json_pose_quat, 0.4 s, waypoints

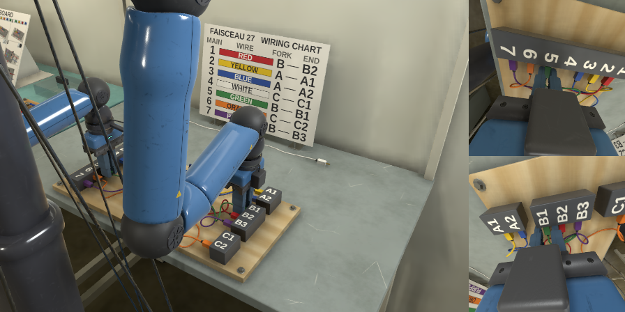R 303 -192 897, 0 7 -100, -100 0 0, 20. L 243 189 896, 0 -1 -100, 100 0 0, 11. Base. Camera -378 -611 1534, 71 46 -53, 54 -84 0
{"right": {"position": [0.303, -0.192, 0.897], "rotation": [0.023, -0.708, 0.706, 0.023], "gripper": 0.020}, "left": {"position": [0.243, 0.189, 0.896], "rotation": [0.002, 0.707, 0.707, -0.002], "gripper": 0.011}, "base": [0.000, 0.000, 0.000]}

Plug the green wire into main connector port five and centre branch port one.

{"right": {"position": [0.304, -0.191, 0.897]}, "left": {"position": [0.242, 0.198, 0.895], "rotation": [-0.001, 0.707, 0.707, 0.001], "gripper": 0.000}}
